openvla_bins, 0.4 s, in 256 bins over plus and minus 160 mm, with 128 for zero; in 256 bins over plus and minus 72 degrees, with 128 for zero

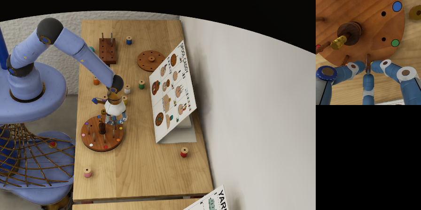R -194 73 1756, -8 63 77, 66 -55 52, 13, tips 0 -15 146, 12 7 146, -12 7 146. Base. Camera 1512, 7 -62 -78

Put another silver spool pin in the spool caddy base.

122 96 129 128 127 127 28 128 128 128 129 129 128 126 128 129 128 128 128
